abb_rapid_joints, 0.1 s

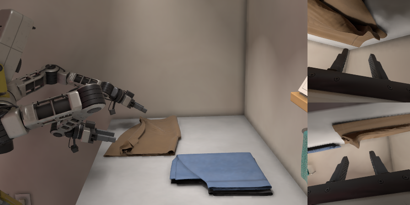R joints 106 16 -123 132 27 -109 132, 447 -97 853, 94 -19 -29, 20 98 0, 52. L joints 105 36 -118 80 -127 35 -113, 695 205 864, 83 -9 -55, 11 99 0, 52. Torso joints 241. Base. Camera 66 -1491 1350, 37 90 -24, 92 -39 -4
T_ROB_R: MoveAbsJ [106.2,16.3,-123.2,132.4,26.7,-108.7,132.3], vmax, fine, tool0;
T_ROB_R: g_MoveTo 51.9;
T_ROB_L: MoveAbsJ [105.2,36.2,-117.6,80.3,-127.1,34.7,-113.2], vmax, fine, tool0;
T_ROB_L: g_MoveTo 51.8;
Set_torso [241.4];
Set_base [0.0,0.0,0.0];

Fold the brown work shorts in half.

T_ROB_R: MoveAbsJ [111.1,20.3,-114.7,136.3,38.6,-104.8,127.5], vmax, fine, tool0;
T_ROB_L: MoveAbsJ [111.1,34.6,-117.9,81.7,-112.8,42.2,-120.7], vmax, fine, tool0;
Set_base [0.2,0.0,0.0];
